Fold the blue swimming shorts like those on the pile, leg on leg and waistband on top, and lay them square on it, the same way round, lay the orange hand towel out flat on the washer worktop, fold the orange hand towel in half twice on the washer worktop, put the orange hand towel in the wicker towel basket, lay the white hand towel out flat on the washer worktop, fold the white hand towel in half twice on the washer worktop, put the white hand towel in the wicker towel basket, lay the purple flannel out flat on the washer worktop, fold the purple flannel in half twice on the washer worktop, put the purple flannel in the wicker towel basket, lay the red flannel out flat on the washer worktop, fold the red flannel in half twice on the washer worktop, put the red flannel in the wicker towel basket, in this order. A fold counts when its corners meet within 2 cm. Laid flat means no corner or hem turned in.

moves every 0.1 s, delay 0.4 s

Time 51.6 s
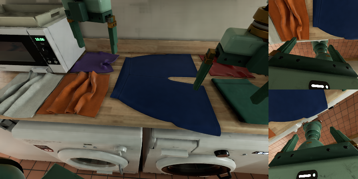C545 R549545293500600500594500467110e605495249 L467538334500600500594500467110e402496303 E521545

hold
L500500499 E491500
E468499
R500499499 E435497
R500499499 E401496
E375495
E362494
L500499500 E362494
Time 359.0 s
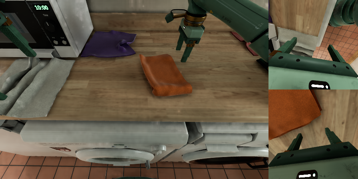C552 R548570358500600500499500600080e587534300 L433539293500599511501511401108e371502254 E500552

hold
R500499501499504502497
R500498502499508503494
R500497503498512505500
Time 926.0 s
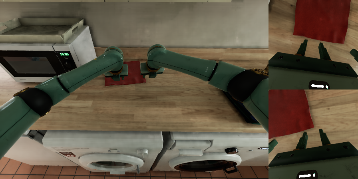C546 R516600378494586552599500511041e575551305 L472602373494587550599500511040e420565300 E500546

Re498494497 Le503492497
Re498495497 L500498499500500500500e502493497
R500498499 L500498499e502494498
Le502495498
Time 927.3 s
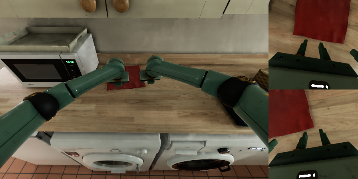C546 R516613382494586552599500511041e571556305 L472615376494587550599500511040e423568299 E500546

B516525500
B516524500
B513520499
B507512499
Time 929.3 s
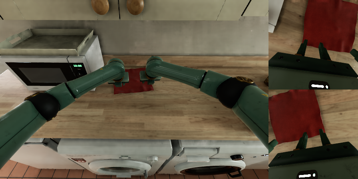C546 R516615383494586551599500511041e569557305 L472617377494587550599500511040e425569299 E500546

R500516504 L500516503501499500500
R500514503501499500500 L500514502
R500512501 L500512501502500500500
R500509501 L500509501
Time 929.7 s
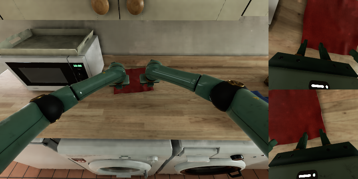C546 R516623385494586550599500513041e566561304 L472625379493586550599500513040e428571298 E500546

R500506501501500500500 L500507501501499500500
R500503500
R500501499501500500497
R500499499501500500496
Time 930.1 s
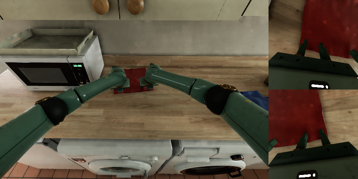C546 R516629386493586551599500514041e563564303 L472631380493585552599500513040e430573297 E500546

hold
R500499500500500500503
hold
hold
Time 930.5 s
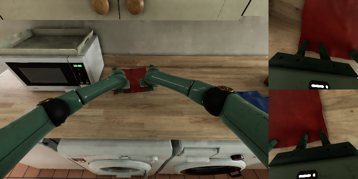C546 R516630386493585552599500514040e562564303 L472632380493585552599500514040e430574297 E500546

hold
R500500499 L500500499
R500501499
L500501499
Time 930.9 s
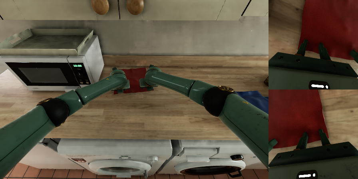C546 R516630386493585552599500514040e563564303 L472632380493585552599500514040e430574297 E500546

R500501500 L500501500
R500501500 L500502500
R500501500
R500501500 L500501499
hold
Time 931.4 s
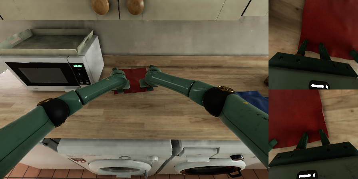C546 R516631386493585552599500514040e562565303 L472632380493585552599500514040e431574297 E500546

R500501496499500500500 L500501497
R500501490 L500501491499501500500
R500501484498501500500 L500501485498501500500
R501501479497502500500 L500501481497502500500
R501501476497502500500 L500501478496502499500
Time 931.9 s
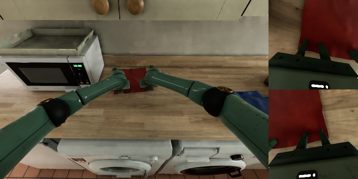C546 R516631386493585552599500514040e563565303 L472632380493585552599500514040e430574297 E500546

R500501474497501500500 L500501477496501499500
R500500474496501499500 L500501477497501500500
R501500474496502499500 L500501477497502500500
R501501475496502500500 L499501477496502500500
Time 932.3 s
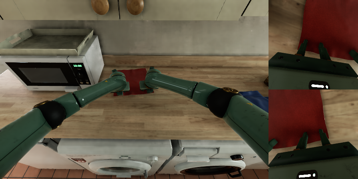C546 R516631379494587550599500512040e569566302 L473633374494586550599500512040e425576295 E500546

R501501475496502500500 L499500477496502500500
R501500475496502499500 L500500477496502500500
R500499475496501499500 L500500477496501500500
R500499475496501500500 L500500477496501500500
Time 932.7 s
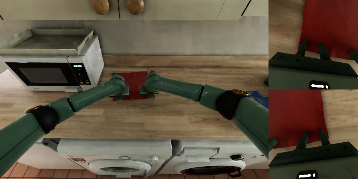C546 R517631368496589546600500510040e575566301 L473633364496588546600500510040e420579292 E500546

R501499475496502500500 L500500477495501500500
R501499475496502500500 L500500477495502500500
R501499476496502500500 L500500477496502500500
R500500476496501500500 L500499477496501500500
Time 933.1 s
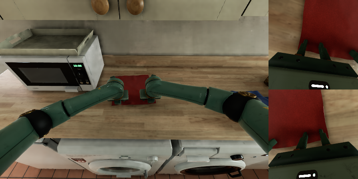C546 R517631358497591541600500508040e580567299 L473633355497591542600500508040e415581289 E500546

R501501475495501499500 L500499478496501500500
R501501474495502499500 L500500478496502500500
R500502474496502500500 L500501476495502500500
R500502474496501500500 L500502476495501500500
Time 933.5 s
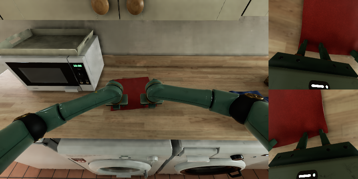C546 R518631348498593537600500505040e582567298 L473633346498593537600500505040e413582287 E500546

R501500475495501500500 L500502476495501500500
R501497476494501500500 L500502476495501500500
R500496476494500500500 L500502475494500500500
R500497476494500500500 L500502475494500500500
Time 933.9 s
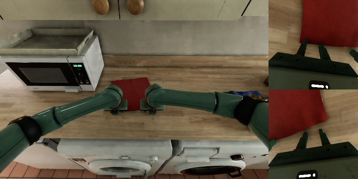C546 R518632336499595531600500503040e586568296 L473633335499595530600500503040e409583285 E500546

R501499475494501500500 L500502475495500500500
R501501476495501499500 L500502476495501500500
R500499479496500499500 L500501479495501500500
R500497484496500500500 L500501483496500500500
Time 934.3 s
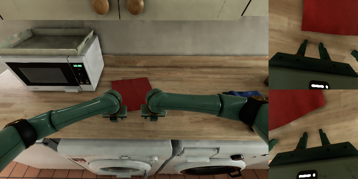C546 R518631326499597523600500502040e588567296 L473634325500597523600500502040e407584283 E500546

R500497489 L500500488497500500500
R500498493498500500500 L500500492
R500499497
hold
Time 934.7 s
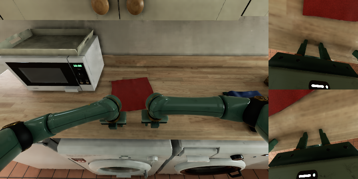C546 R519630316500599516600500502040e589567296 L474634315500599516600500501040e406585282 E500546

hold
R500494504 L500490504
R500489509 L500482508499499501500
R500489515500499500500 L500482514
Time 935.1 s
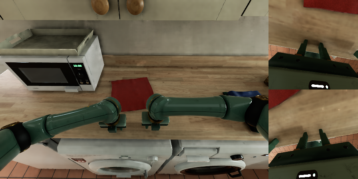C546 R519630314500599514600500501040e589566296 L473634312500599514600500501040e405585281 E500546

R501492521500498500500 L501487519500498500500
R501495527500497500500 L500492523501497500500
R500497532501497500500 L500495526501497500500
R500498535501497501500 L500498529500497500500
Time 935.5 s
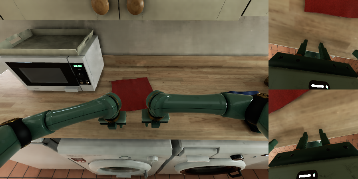C546 R519627318500599514600500502040e589564297 L473629316499599513600500502040e406581285 E500546

R501498537501496501500 L500498530501496500500
R501498537501496500500 L501499529501496500500
R501499536502497500500 L500499529501496500500
R501499533502497500500 L500499527501497500500
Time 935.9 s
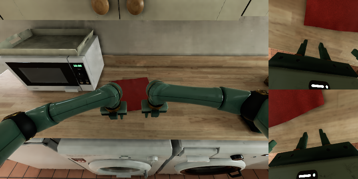C546 R519625329499599514600500506040e587563298 L473627325499599514600500506040e408579287 E500546

R501501529501496500500 L500500523501497500500
R501506522501497500500 L500506517501497500500
R501512515501498500500 L500512512501498500500
R501514510 L500514507501499500500
